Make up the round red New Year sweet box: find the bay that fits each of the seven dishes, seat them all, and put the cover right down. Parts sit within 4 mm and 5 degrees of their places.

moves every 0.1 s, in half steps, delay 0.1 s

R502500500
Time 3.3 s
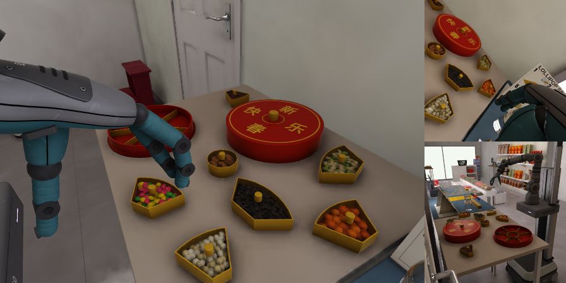C533 R482533286500600500585500553080t513490603i518589604m503590605e386475287

R505508507500498500500t500506501i500494501m500494500
R508520515500496500500t500511501i500489501m500488500
R516544531500492500500t500511501i500488501m500488500
R525566546502488498500t500512500i500489500m500488500
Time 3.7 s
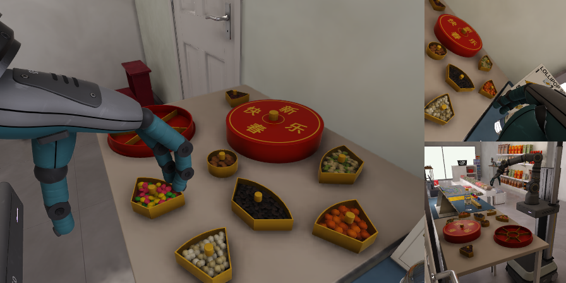C533 R483537288500600500584500555067t513499605i518578606m503579605e388474287

R533588562502480498500t500511500i500489500m500488500
R536606572503474496500t500512500i500490500m500488500
R537616576503470496500t500512500i500489500m500488500
R537622576505470497500t500511500i500488500m500488500
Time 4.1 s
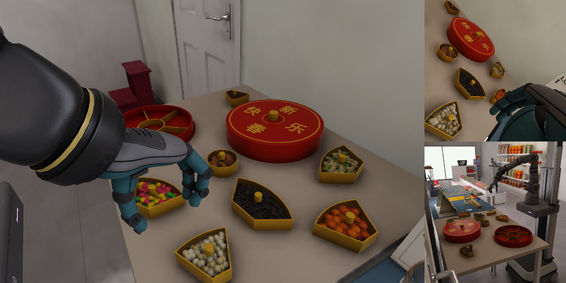C533 R489554300501600502575498567040t513512605i518566606m503565605e401474291

R534620568505472497500t500510500i500494500m500495500
R530614557503476496500t500503500i500494500m500495500
R520594541503482496500t500504500m500496500
R513570524t500504499i500495499m500497499
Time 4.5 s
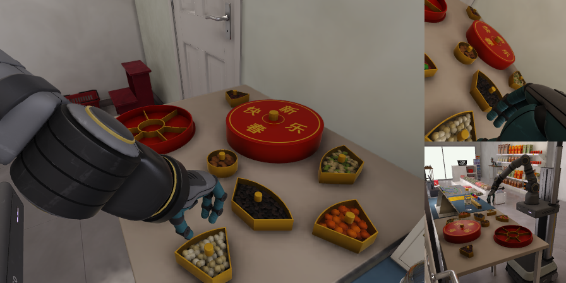C533 R494575311502600504563496577024t513520605i518557606m503557605e420479299

R506542511502496498500t501517495i500488496m500494498
R503520505t500504499i500497499m500498499
Rt501510497i500494498m500496499
Rt500493502i500506502m500502501
